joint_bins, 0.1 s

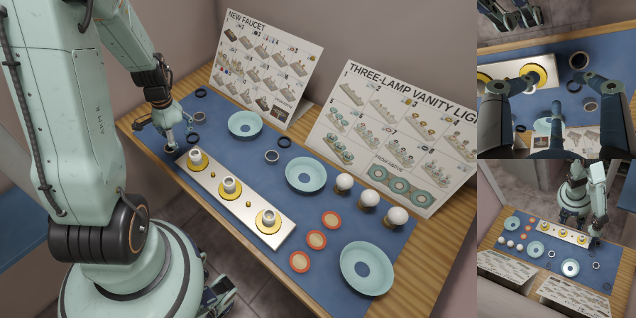R joints -42 17 131 -11 28 0, 257 239 130, 0 -1 -100, 63 78 -1, 60, tips 0 -38 146, 33 19 146, -32 19 146. Torso joints 291. Base. Camera 41 -279 743, 39 42 -82, 69 -72 -4

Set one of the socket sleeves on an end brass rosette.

122 140 123 123 122 147 122 128 128 128 128 128 128 128 128 128 128 128 128 128
